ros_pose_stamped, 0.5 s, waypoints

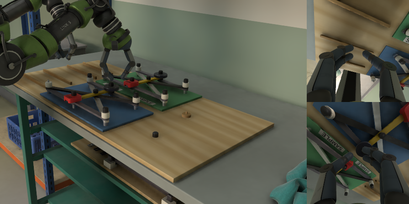R 490 -195 99, 0 0 -100, -79 62 0, 21, tips 0 -20 145, 12 19 147, -12 19 147. L 476 111 106, -1 0 -100, 26 -97 0, 21, tips 0 20 145, 12 -19 146, -12 -18 146. Base. Camera -161 -1029 429, 65 66 -37, 72 -69 4
right_pose: {position: {x: 0.4900, y: -0.1947, z: 0.0994}, orientation: {x: -0.438, y: 0.899, z: -0.001, w: 0.000}}
right_gripper: {position: 0.0214}
right_thumb: {thumb_x: 0.0000, thumb_y: -0.0198, thumb_z: 0.1453}
right_index: {index_x: 0.0115, index_y: 0.0186, index_z: 0.1468}
right_middle: {middle_x: -0.0115, middle_y: 0.0188, middle_z: 0.1467}
left_pose: {position: {x: 0.4760, y: 0.1111, z: 0.1061}, orientation: {x: -0.991, y: -0.130, z: 0.003, w: 0.001}}
left_gripper: {position: 0.0211}
left_thumb: {thumb_x: 0.0000, thumb_y: 0.0197, thumb_z: 0.1450}
left_index: {index_x: 0.0115, index_y: -0.0186, index_z: 0.1464}
left_middle: {middle_x: -0.0115, middle_y: -0.0183, middle_z: 0.1464}
base: {forward: 0.0000, left: 0.0000, turn_left: 0.000}

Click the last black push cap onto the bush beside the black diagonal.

right_pose: {position: {x: 0.4314, y: -0.3883, z: 0.1076}, orientation: {x: -0.198, y: 0.980, z: -0.001, w: 0.003}}
right_gripper: {position: 0.0215}
right_thumb: {thumb_x: 0.0000, thumb_y: -0.0203, thumb_z: 0.1451}
right_index: {index_x: 0.0115, index_y: 0.0193, index_z: 0.1460}
right_middle: {middle_x: -0.0115, middle_y: 0.0190, middle_z: 0.1466}
left_pose: {position: {x: 0.4759, y: 0.1110, z: 0.1061}, orientation: {x: -0.991, y: -0.130, z: 0.003, w: 0.001}}
left_gripper: {position: 0.0203}
left_thumb: {thumb_x: 0.0000, thumb_y: 0.0193, thumb_z: 0.1450}
left_index: {index_x: 0.0115, index_y: -0.0184, index_z: 0.1464}
left_middle: {middle_x: -0.0115, middle_y: -0.0184, middle_z: 0.1463}
